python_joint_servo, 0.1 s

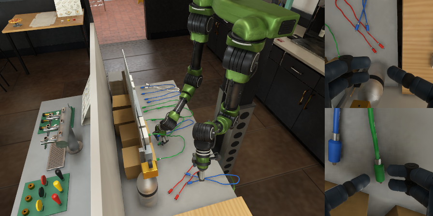R joints -41 -2 67 -43 -71 -63, 385 -56 22, 9 6 -99, -55 84 0, 23, tips 0 -21 130, 12 19 131, -12 20 131. L joints 38 -11 135 -18 -99 -145, 310 420 350, 1 -17 -98, 19 97 -17, 22, tips 0 20 130, 12 -19 131, -12 -20 130. Torso joints 816. Base. Camera 590 912 1229, -17 -73 -66, -97 25 -2
right.servo_j([-0.709, -0.029, 1.167, -0.754, -1.241, -1.108])
right.gripper.move(0.023)
right.move_thumb(0.000, -0.021, 0.130)
right.move_index(0.012, 0.019, 0.131)
right.move_middle(-0.012, 0.020, 0.131)
left.servo_j([0.671, -0.186, 2.351, -0.312, -1.719, -2.535])
left.gripper.move(0.022)
left.move_thumb(0.000, 0.020, 0.130)
left.move_index(0.012, -0.019, 0.131)
left.move_middle(-0.012, -0.020, 0.130)
torso.move(0.816)
base.move(0.000, 0.000, 0.000)

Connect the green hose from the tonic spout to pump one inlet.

right.servo_j([-0.713, -0.020, 1.130, -0.762, -1.215, -1.095])
right.move_thumb(0.000, -0.021, 0.129)
left.gripper.move(0.023)
